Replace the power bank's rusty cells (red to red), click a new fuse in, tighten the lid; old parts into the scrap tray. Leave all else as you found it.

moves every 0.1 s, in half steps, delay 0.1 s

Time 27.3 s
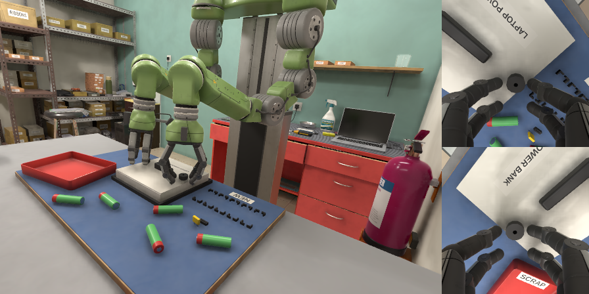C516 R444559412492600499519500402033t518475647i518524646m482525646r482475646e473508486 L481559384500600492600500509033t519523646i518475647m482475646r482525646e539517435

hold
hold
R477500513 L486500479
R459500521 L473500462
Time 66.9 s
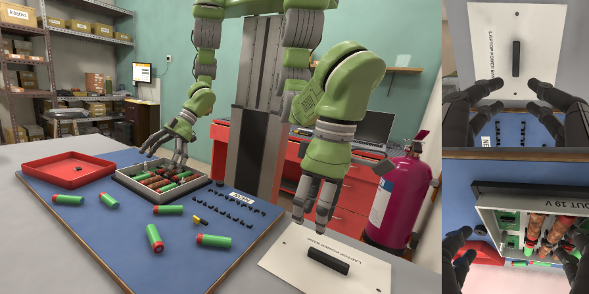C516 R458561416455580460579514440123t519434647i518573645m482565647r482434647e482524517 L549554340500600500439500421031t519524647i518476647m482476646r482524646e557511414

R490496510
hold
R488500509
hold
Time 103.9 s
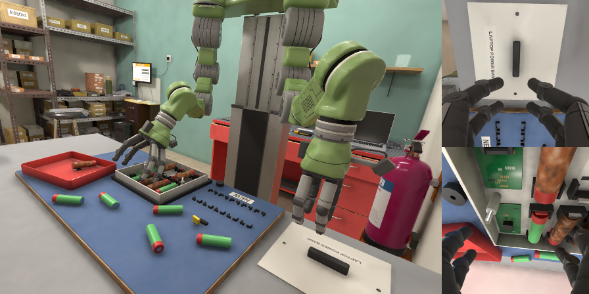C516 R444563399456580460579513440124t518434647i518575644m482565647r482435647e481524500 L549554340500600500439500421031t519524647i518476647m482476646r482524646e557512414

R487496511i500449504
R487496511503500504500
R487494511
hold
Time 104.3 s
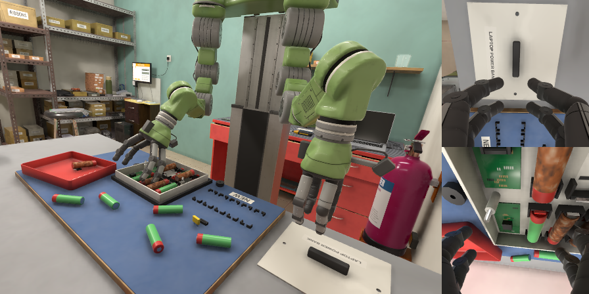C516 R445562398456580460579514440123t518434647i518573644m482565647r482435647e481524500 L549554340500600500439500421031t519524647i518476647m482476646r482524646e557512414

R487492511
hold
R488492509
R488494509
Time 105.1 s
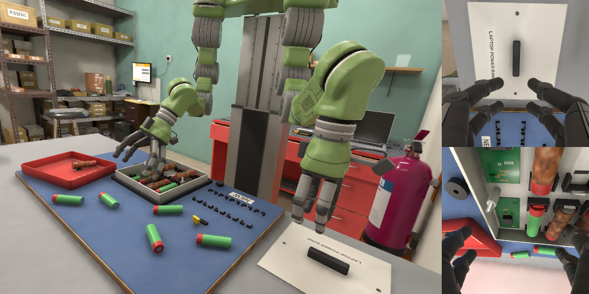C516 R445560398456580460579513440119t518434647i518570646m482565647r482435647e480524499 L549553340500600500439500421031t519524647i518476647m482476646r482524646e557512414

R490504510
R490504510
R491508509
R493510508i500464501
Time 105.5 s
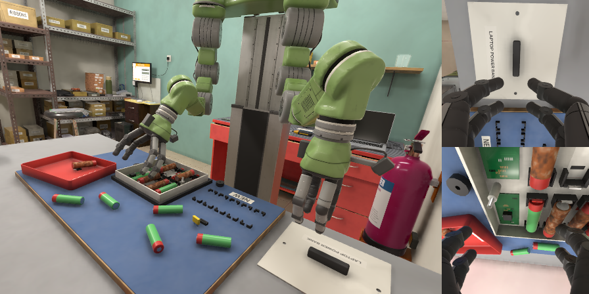C516 R445557398456580459579512440109t518434647i518559647m482565647r482435647e480523499 L549553341500600500439500421031t519524647i518476647m482476646r482524646e557512414

R494510506i500467501
R496508503i500470501
R499506502i500473501
R500500500i500476501
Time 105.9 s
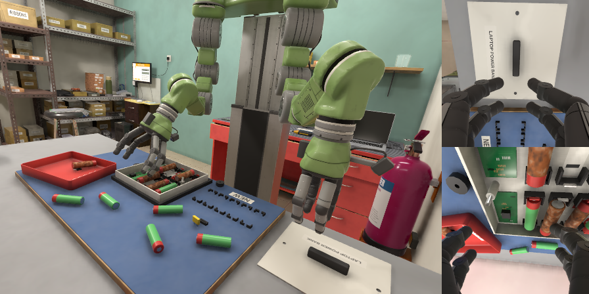C516 R446557398457580459579512440104t518434647i518554649m482565647r482435647e480523498 L549553341500600500439500421031t519524647i518476647m482476646r482524646e557512414

R500494500i500481500
R500480500i500486500
R502472501i500496500
R502474501i500519499
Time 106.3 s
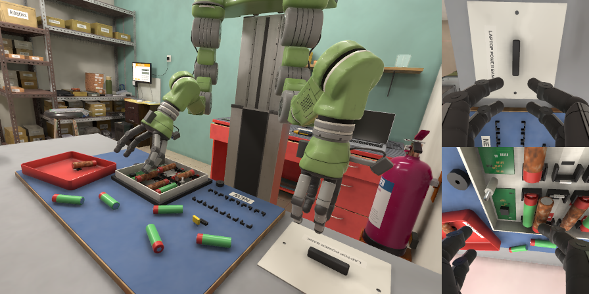C516 R446555397455580460579514440086t518434647i518537650m482565647r482435647e481522497 L548553341500600500439500421031t519524647i518476647m482476646r482524646e557512414

Ri500527498
Ri500524497
Ri500515497
R503498499
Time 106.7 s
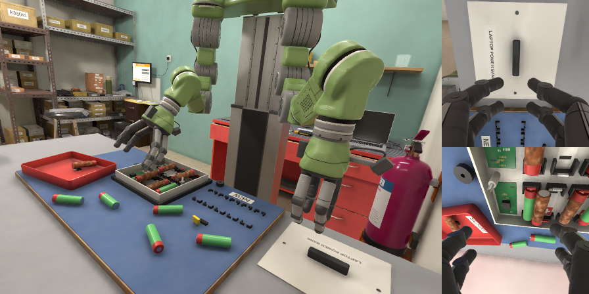C516 R447552397455580461579515440109t518434647i518559649m482565647r482435647e481521496 L548553341500600500439500421031t519524647i518476647m482476646r482524646e557512414

R519496485496500495500
R540494472491500488500
R557496458486500483500
R568498450484500480500
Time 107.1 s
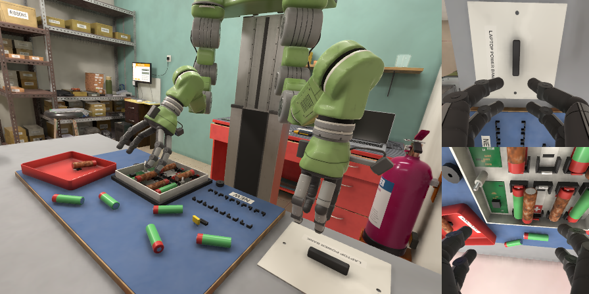C516 R451551393457580458579511440115t518434647i518565647m482565647r482435647e481521494 L548553341500600500439500421031t519524647i518476647m482476646r482524646e557512414

R570498447485500478500
R568498450485500478500
R556498460486500483500
R540498472489498487500
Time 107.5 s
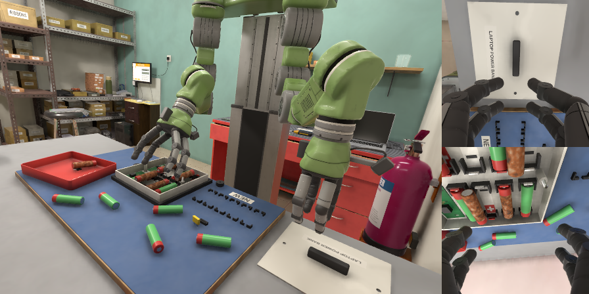C516 R464551383468581451579495439115t518434647i518565647m482565647r482435647e483521488 L548553341500600500439500421031t519524647i518476647m482476646r482524646e557512414

R523498487493498492500
hold
hold
hold
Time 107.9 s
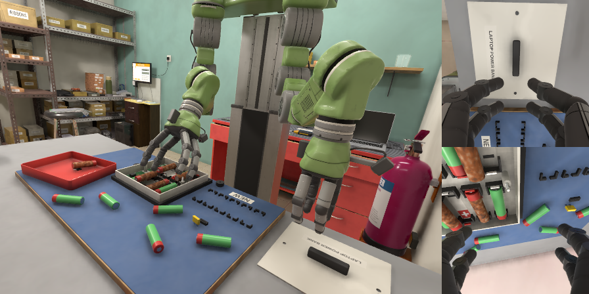C516 R472551377474580446578484440115t518434647i518565647m482565646r482435647e484521486 L548553341500600500439500421031t519524647i518476647m482476646r482524646e557512414

hold
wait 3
R498498504
hold
hold
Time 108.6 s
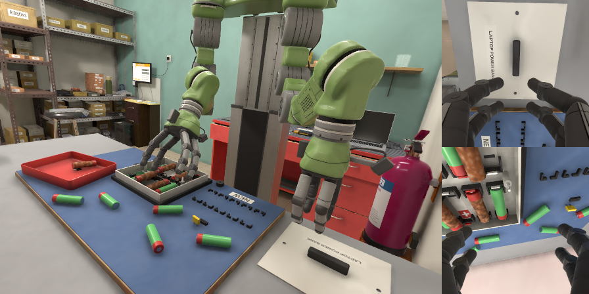C516 R472551377474580446578484440115t518434647i518565647m482565647r482435647e483521486 L548553341500600500439500421031t519524647i518476647m482476646r482524646e557512414

hold
R499516502
R499532502
R499534502
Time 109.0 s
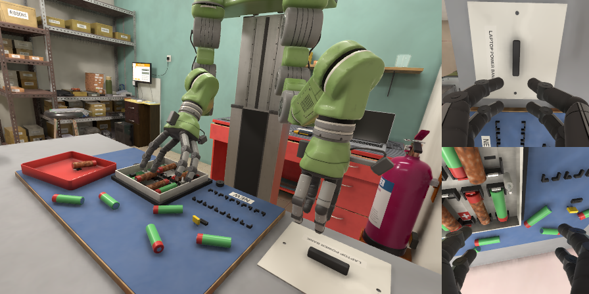C516 R472554378474580446578484440115t518434647i518565647m482565647r482435647e483522486 L548553341500600500439500421031t519524647i518476647m482476646r482524646e557512414

R501528503
R501526503
R501526503
R502520501
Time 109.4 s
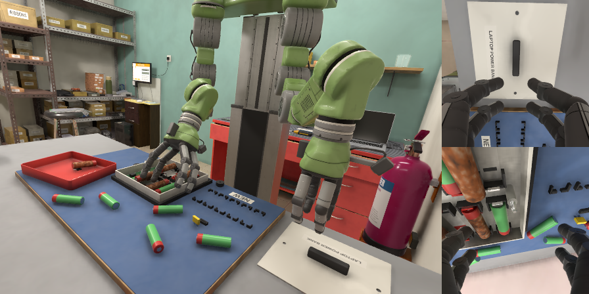C516 R472560377474580446578484440115t518434647i518565647m482565646r482435647e483523487 L548553341500600500439500421031t519524647i518476647m482476646r482524646e557512414

R504514500
R512508495t500501500
R519508490
R522506485t501505501
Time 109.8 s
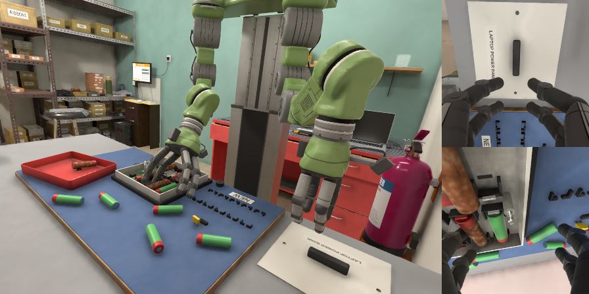C516 R473562377474580446578485440119t517430645i518565647m482565646r482435647e484524487 L548553341500600500439500421031t519524647i518476647m482476646r482524646e557512414

R524506486t502509503
R518504492t502514504
Rt502519506
R508502498497500496500t502523507
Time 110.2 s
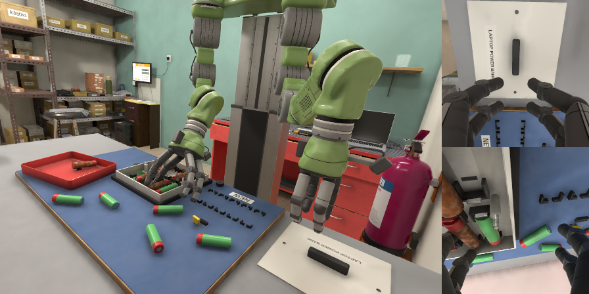C516 R475563374473580446579486440126t517421642i518565647m482565646r482435647e485523484 L548553341500600500439500421031t519524647i518476647m482476646r482524646e557512414

R507502499t503526507
Rt503528507
R508502498t502530507
Rt502532506
Rt502534506
Rt502536505
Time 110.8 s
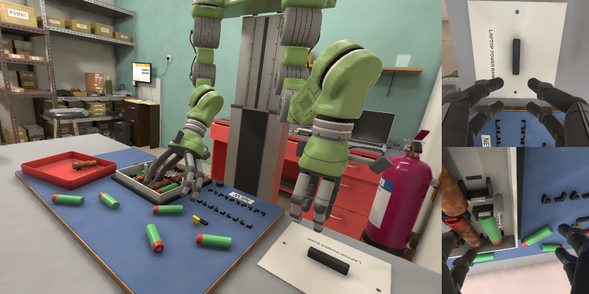C516 R475563375473580447579487440126t518424643i518565647m482565647r482435647e485523484 L548553341500600500439500421031t519524647i518476647m482476646r482524646e557512414

Rt502537505
Rt502539505
R512502495t502540504
R512500495t502540504
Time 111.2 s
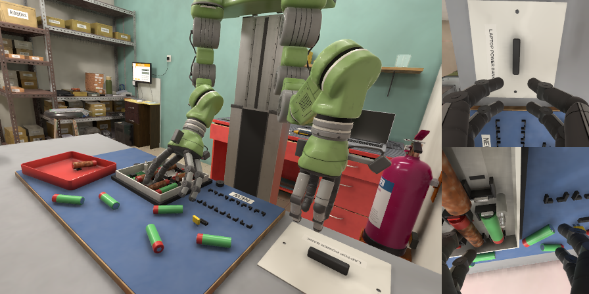C516 R474563375472580447579488440123t518426644i518565647m482565646r482435647e485523484 L548553341500600500439500421031t519524647i518476647m482476646r482524646e557512414

R513498493t502540504
Rt502540504
R515496492
R515496492t501540503
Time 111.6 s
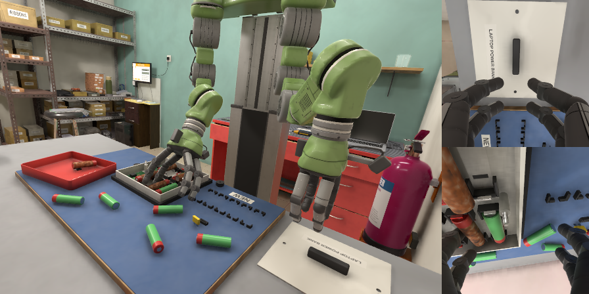C516 R474563376472580447579488440120t519429645i518565647m482565646r482435647e485523484 L548553341500600500439500421031t519524647i518476647m482476646r482524646e557512414

R515494492
R515492492
Rt500540502
R515490492
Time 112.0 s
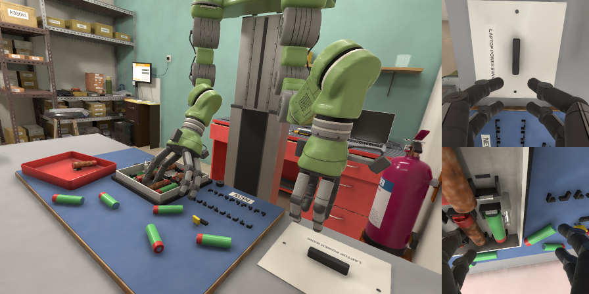C516 R474562376473580447579487440119t519430646i518565647m482565646r482435647e484523485 L548553341500600500439500421031t519524647i518476647m482476646r482524646e557512414

hold
R516488491t500539501
R516486491
hold
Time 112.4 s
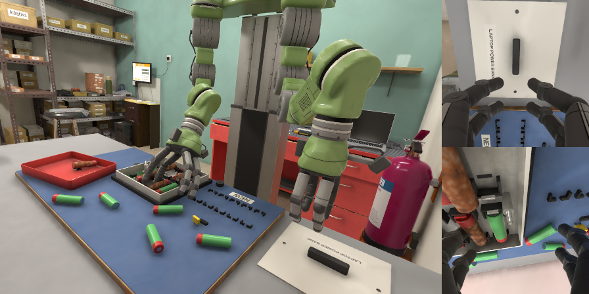C516 R473562376473580447579487440117t519432646i518565647m482565647r482435647e484523485 L548553341500600500439500421031t519524647i518476647m482476646r482524646e557512414

R517484489
R517482489t500537501
R516482491
R516482491t500536502
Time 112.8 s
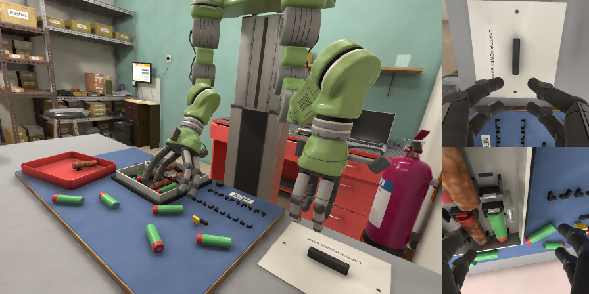C516 R473562376474580446579486440117t519433646i518565647m482565646r482435647e484523486 L548553341500600500439500421031t519524647i518476647m482476646r482524646e557512414

R516484491
R514488491t500534502
R510492494t500532502
R506496497
